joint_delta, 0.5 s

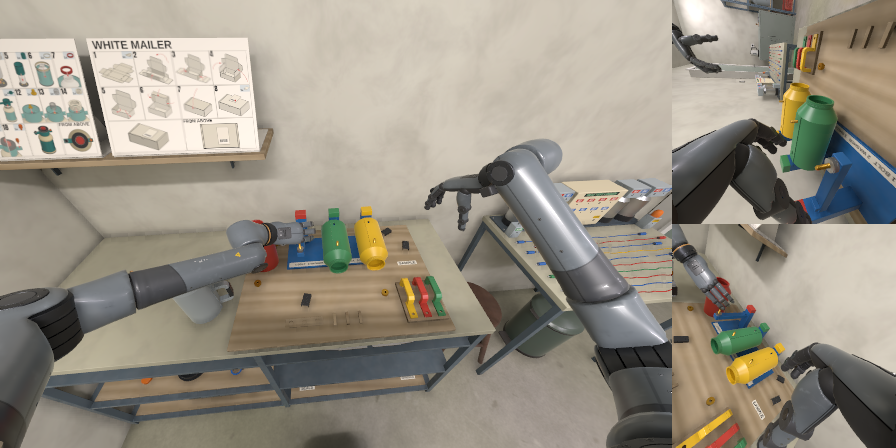R joints 22 54 1 109 63 -85 1, 587 -343 408, 0 1 -100, 91 41 0, 88, tips 17 -6 124, 28 99 125, 6 99 125, -17 99 122. L joints 56 50 -77 88 48 -9 -34, 709 82 245, 76 -3 -65, 1 100 -4, 92, tips 17 7 123, 29 -101 125, 6 -101 125, -17 -101 122. Torso joints 852. Base. Head -5 41. Camera 134 -7 795, 75 -6 -66, -9 -100 0

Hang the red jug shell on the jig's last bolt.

R500500500500500500500501t500500500i500500500m500500500r500500500 L497505539463605488598500t500500500i500500500m500500500r500500500 B500500500 E500500
